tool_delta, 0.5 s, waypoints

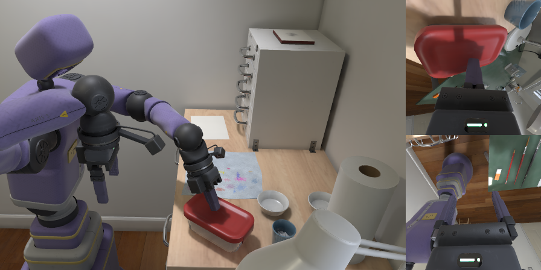R -168 387 457, 0 100 0, -1 0 -100, 68. L 41 532 555, 36 88 -30, 72 -47 -51, 0. Camera 624, 1 52 85, 100 -3 0

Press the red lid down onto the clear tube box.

R500500500500500500500 L499501520488499500501
